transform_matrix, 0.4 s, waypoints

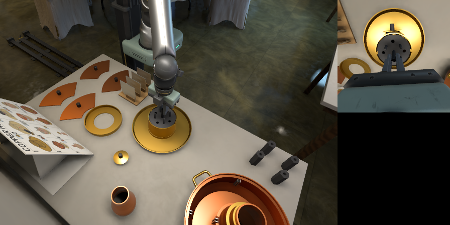R 389 -390 826, -1 1 -100, 100 0 -1, 11. Base. Camera 660 -803 1456, -31 53 -79, 82 57 6
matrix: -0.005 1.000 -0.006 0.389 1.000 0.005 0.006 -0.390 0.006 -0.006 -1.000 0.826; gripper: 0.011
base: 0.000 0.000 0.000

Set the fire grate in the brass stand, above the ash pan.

matrix: -0.004 1.000 -0.006 0.389 1.000 0.004 0.006 -0.390 0.006 -0.006 -1.000 0.804; gripper: 0.000
